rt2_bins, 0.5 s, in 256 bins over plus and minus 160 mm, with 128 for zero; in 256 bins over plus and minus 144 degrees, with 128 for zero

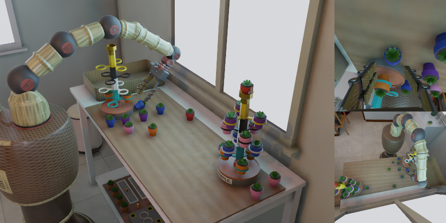R 624 -144 94, -55 34 -76, -29 -93 -20, 64. Base. Camera -667 -1322 992, 68 53 -50, 61 -79 -2

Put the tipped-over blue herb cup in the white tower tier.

0 127 129 97 128 128 129 140 128 128 128
